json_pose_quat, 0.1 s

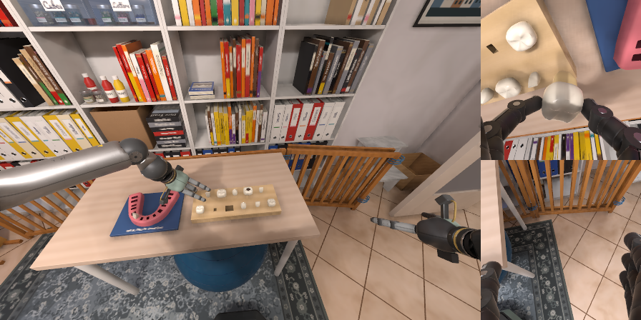R 356 -529 962, 67 -14 -73, -15 -99 5, 126, tips 0 -75 145, 23 74 147, 0 74 147, -23 74 147. L 608 189 881, 37 -19 -91, 46 89 -1, 38, tips 0 29 145, 23 -94 137, 0 -27 146, -23 -94 137. Base. Camera 137 -7 1443, 75 -5 -66, -7 -100 0
{"right": {"position": [0.356, -0.529, 0.962], "rotation": [0.051, 0.929, -0.061, 0.362], "gripper": 0.126, "thumb": [0.000, -0.075, 0.145], "index": [0.023, 0.074, 0.147], "middle": [0.000, 0.074, 0.147], "ring": [-0.023, 0.074, 0.147]}, "left": {"position": [0.608, 0.189, 0.881], "rotation": [0.205, 0.228, 0.950, -0.053], "gripper": 0.038, "thumb": [0.000, 0.029, 0.145], "index": [0.023, -0.094, 0.137], "middle": [0.000, -0.027, 0.146], "ring": [-0.023, -0.094, 0.137]}, "base": [0.000, 0.000, 0.000]}

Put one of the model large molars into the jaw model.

{"left": {"position": [0.618, 0.224, 0.881], "rotation": [0.209, 0.149, 0.966, -0.036], "gripper": 0.024, "thumb": [0.000, 0.025, 0.144], "middle": [0.000, -0.020, 0.145]}}
